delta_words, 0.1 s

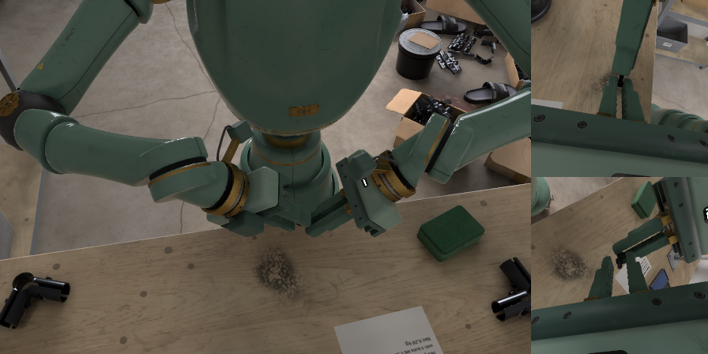R 38 605 390, 69 71 12, 72 -68 -15, 19. L 67 624 395, -74 66 -14, -17 1 98, 8. Camera 759, -1 79 61, 100 1 0

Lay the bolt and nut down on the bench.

R down 1 tipnear 20 ccw 21 tipright 4 L right 0 close 8
